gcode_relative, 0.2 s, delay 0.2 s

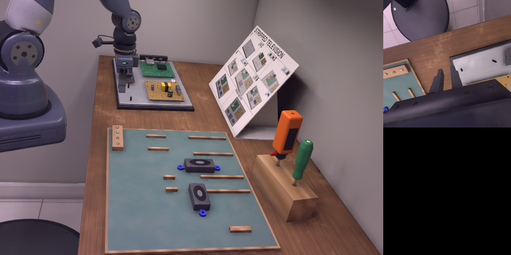R 379 46 89, 0 1 -100, 32 95 1, 19. Base. Camera -112 -1053 635, 51 71 -48, 85 -51 14

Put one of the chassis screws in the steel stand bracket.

G91 G1 X-20.0 Y-41.6 Z-5.8
